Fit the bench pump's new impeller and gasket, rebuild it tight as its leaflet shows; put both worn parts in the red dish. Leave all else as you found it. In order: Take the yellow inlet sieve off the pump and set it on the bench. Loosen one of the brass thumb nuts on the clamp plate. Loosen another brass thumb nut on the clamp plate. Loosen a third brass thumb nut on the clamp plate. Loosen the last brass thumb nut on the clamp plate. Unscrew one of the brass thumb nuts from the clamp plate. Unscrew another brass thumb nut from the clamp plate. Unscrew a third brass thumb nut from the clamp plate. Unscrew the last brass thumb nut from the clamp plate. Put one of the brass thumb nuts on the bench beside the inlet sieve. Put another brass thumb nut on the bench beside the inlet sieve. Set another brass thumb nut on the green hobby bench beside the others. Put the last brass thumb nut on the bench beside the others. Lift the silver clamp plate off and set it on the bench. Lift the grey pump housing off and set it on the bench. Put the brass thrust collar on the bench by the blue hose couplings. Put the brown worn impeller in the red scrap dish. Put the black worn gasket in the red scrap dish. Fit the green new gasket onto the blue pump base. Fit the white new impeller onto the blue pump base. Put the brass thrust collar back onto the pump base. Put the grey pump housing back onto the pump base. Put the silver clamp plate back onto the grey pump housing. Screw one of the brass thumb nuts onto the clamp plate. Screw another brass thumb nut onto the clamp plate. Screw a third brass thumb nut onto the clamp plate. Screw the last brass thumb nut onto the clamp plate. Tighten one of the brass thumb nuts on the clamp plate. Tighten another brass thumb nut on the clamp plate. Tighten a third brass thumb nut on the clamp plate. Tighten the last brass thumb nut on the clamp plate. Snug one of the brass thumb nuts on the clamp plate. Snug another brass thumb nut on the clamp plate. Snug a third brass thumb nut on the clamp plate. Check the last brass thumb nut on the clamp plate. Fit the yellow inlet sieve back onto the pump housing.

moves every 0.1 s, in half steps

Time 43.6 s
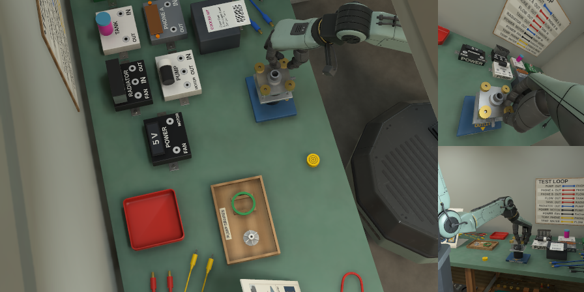C570 R540865437500600500406500533011t520541648i532571649m507572649r487551567e654813417

R498500500500454502500
R498500500500462502500
R496500498500478500500
hold
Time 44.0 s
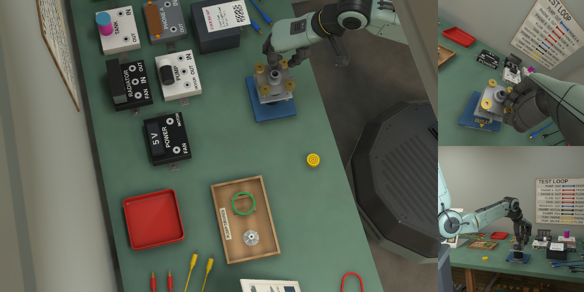C570 R540865437500600501401500510011t520541648i532571649m507572649r487551567e654813418

hold
R498500498t502529489i496486495m500486494
R500500498t501510497i499495498m500495498
Rt500499500i501500500m500500499
Ri501500500m500500499
